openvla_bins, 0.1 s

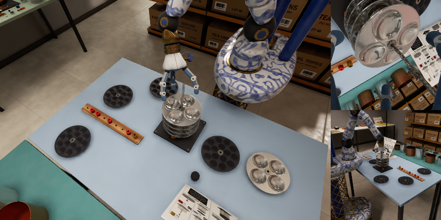R 50 -73 690, 16 92 37, 17 34 -93, 132, tips 0 -76 147, 63 37 147, -63 36 147. Base. Camera 1515, -3 -58 -82

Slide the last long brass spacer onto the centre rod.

118 120 123 136 127 129 207 128 130 128 126 126 128 130 127 128 128 128 128
